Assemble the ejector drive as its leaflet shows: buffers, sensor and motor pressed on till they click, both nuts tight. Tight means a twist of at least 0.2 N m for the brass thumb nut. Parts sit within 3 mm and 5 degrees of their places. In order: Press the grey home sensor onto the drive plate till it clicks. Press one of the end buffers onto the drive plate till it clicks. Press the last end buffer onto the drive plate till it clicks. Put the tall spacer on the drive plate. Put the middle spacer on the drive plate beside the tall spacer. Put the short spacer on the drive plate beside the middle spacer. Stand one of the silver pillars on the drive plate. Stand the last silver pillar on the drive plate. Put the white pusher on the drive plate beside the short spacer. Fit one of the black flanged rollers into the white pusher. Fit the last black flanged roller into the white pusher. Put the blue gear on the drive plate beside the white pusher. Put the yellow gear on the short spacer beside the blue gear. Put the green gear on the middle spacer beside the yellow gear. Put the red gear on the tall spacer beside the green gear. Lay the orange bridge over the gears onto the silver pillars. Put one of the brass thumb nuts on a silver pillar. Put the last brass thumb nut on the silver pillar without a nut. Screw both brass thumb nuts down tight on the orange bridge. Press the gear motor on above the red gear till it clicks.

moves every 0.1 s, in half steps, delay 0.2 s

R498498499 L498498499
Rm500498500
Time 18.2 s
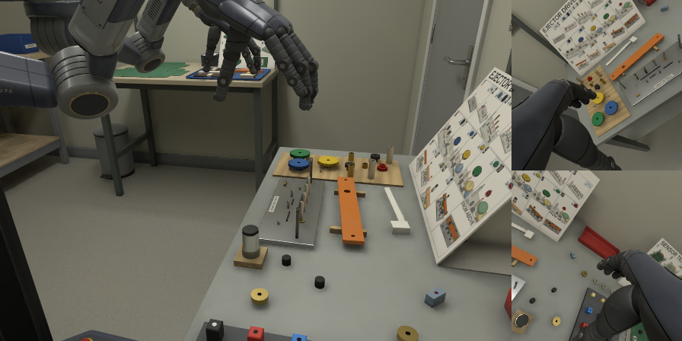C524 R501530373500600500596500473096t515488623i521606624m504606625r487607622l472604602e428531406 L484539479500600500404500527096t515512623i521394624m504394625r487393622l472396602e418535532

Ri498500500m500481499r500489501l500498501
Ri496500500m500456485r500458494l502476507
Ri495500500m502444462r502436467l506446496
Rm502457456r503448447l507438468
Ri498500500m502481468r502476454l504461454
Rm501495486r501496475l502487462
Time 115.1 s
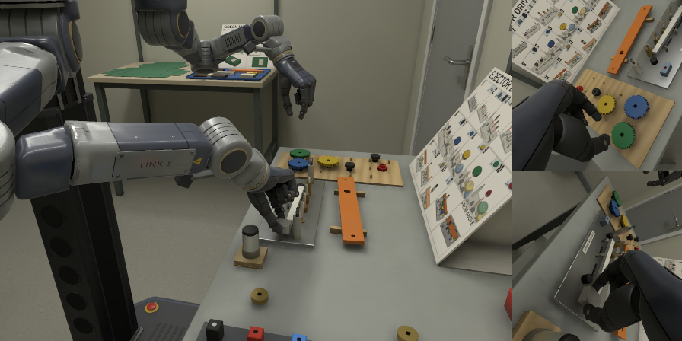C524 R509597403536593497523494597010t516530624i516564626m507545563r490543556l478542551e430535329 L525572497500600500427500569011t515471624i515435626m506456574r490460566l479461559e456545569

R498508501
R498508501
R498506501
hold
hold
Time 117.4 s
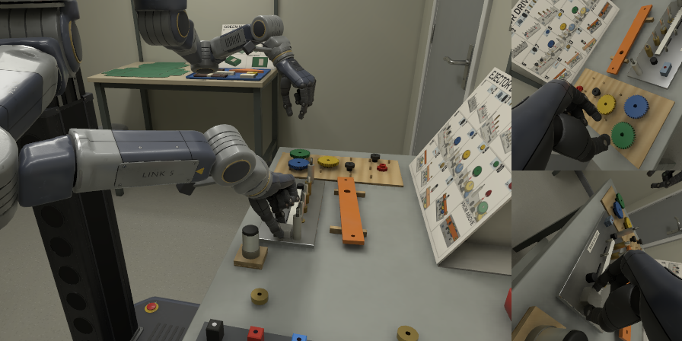C524 R509599403536593499520494598010t514529624i515564625m507545563r490543556l478542551e429538330 L525572497500600500427500569011t515471624i515435626m506456574r490460566l479461559e456545569

Rt500499500i500501500 L558530463500540500500
R498496499t500497500i500502500 L574536454499556498500
R496478493t500496500i500503500 L579540450499566498500
R492456486501506502500t501494500i500506500m500500502r500499502l500499501e488470489 L579542448499570498500
R482442466502526508500t501496500m500500504r500500504l501498503e472448483 L577540449499566496500
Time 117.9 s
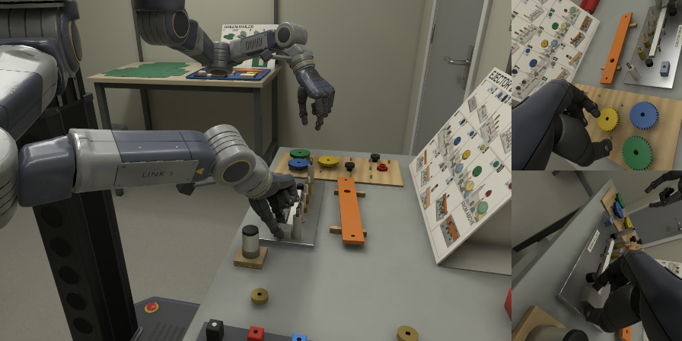C524 R509597402536593499520494598015t514526625i515567626m507545563r490543556l478542551e429537329 L541581486499600501463499593022t515479624i515428626m506456574r490460566l479461559e478546561

R473436443502548516500i500503500m500500506r500499503l501498506 L572538454499556496500
R470440432506562521500m500500506r500499506l500500504 L551534467499536498500
R470448430510570522500m500500506r500499504l500500502 L530528481499518498500
R470454430512572521500m500500502r500500503l500500502e441450498 L513518494499508498500
R470456430516572520500m500500502r500500502e442450502
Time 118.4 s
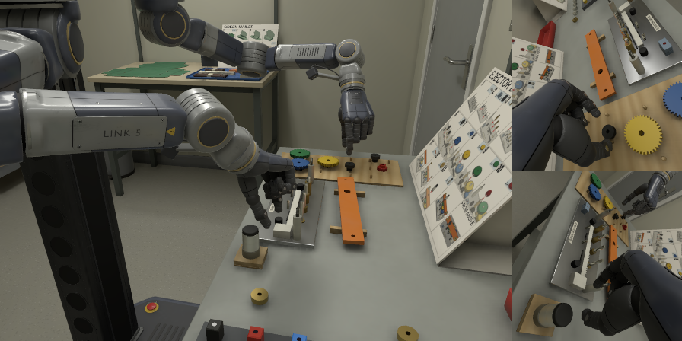C524 R502582386519598490562496578021t515522625i515571626m507544570r490541562l478540556e415521325 L558591475499600500506500600022t515479624i515428626m506456574r490460566l479461559e498544542

R468456426518568518500m500500502r500500502
R468460426516560514500m500499503l501500501
R476476445510540507500r500500502l501500501
R484496467505520505500r500499501 L498498501
R494502485502508501500r500499501l500499501
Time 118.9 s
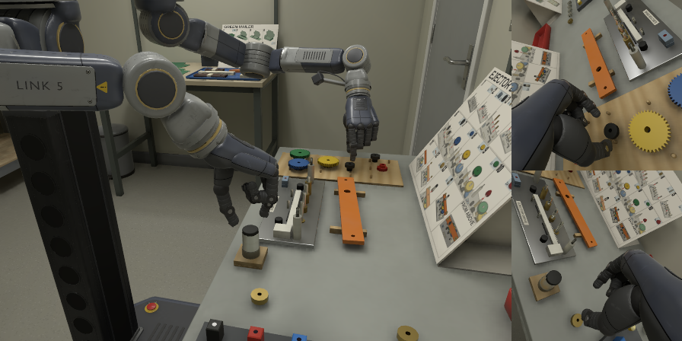C524 R494572369502600499594499534020t515522625i515571626m507544574r490541565l478540558e397512328 L558592475500600500507500600022t515479624i515428626m506456574r490460566l479461559e499544542

hold
hold
hold
hold
hold
L499500502
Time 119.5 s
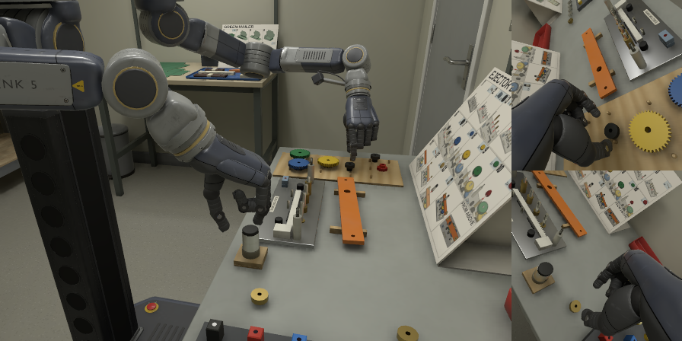C524 R493572366501600500596499528020t515522625i515571626m507543574r490540566l478539559e396512328 L558592475500600500507500600022t515479624i515428626m506456574r490460566l479461559e499544542

R497500503
hold
R498498501 L499498502
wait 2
L496516501
L494532500500498500500t500497500i500503500e496510499
L494534500t500495499i500506499
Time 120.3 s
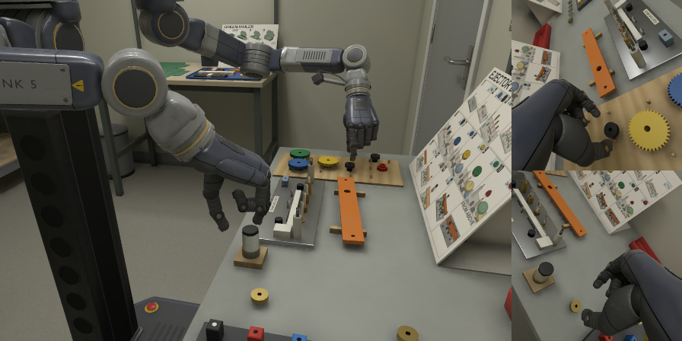C524 R493572366501600500596499528020t515522625i515571626m507543574r490540566l478539559e396512328 L558593476500600500507500600022t515479624i515428626m506456574r490460566l479461559e498545542

L496526501t500497500i500503500
L498514501t500496500i500505499
Lt500500501i500499500
hold
Lt500497500i500503500
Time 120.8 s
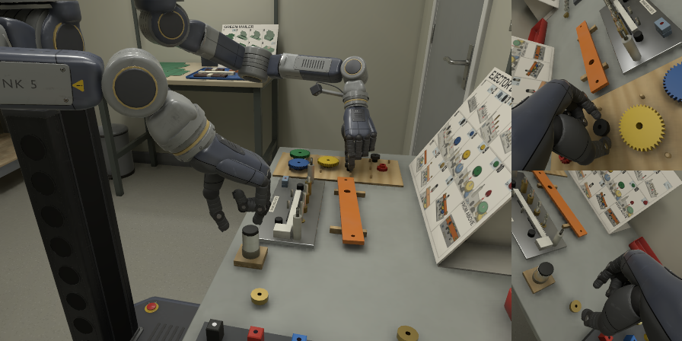C524 R493572366501600500596499528020t515522625i515571626m507543574r490540566l478539559e396512328 L558599476500600500506500600015t515475624i515433625m506456574r490460566l479461559e498547541

Lt500494500
L498500501
Lt500495500i500504500
Lt500497499i500503499
Lt501493498i501508498m500500498r500499498l500500499
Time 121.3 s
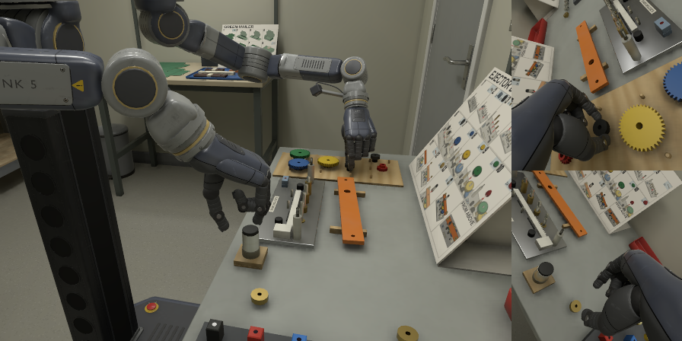C524 R493572366501600500596499528020t515522625i515571626m507543574r490540566l478539559e396512328 L558599475500600500506500600011t515471625i516434625m506456574r490460566l479461559e498547541

Lt501488496i501512496m500500497r500500497l500500497
Lm500500497
Lt501487496i502512496m500500497r500500497
Li502512497m500500497r500500497l501499498
Lm500500497l501499498
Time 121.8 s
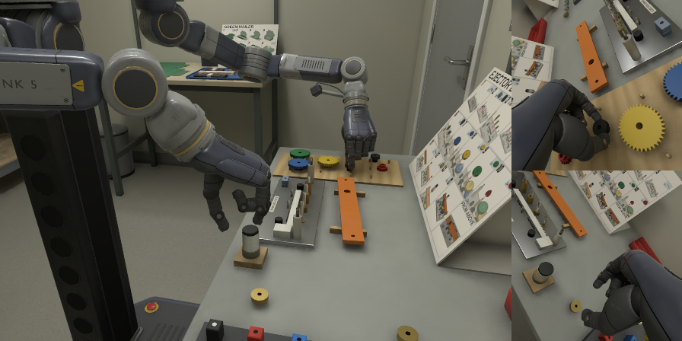C524 R493572366501600500596499528020t515522625i515571626m507543574r490540566l478539559e396512328 L558600475500600500506500600009t515470624i515436625m506456571r490460563l479461556e498547541

Lm500500497r500500497l501499498
Lt501488497m500500497l500500498
L498494501
L495474497m500500497r500499497l500500498
L489452491
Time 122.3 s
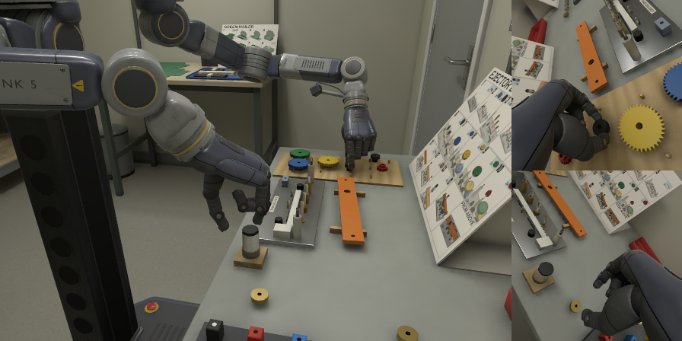C524 R493572366501600500596499528020t515522625i515571626m507543574r490540566l478539559e396512328 L558599475500600500506500600009t515470624i515436625m506456566r490460559l479460553e498547541

L465446464500504500500e504482507
L440452436500506500500m500499498r499499499l500499499e505486503
L427466421500508500500e507496494
L424478416500510500500e510502485
L424486416500510500500r500498499e514502477
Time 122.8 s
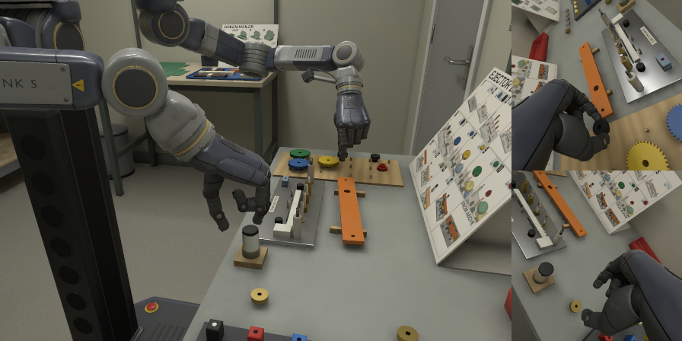C524 R493572366501600500596499528020t515522625i515571626m507543574r490540566l478539559e396512328 L545587461500600500511500599009t515470624i515436625m506455563r490459557l478459551e498544543

L424490416500510500500e516504470
L422494416498512501500e521502463
L422496416498512501500e523502458
L424506418500508500500e522506452
L431518424500506500500e517510451
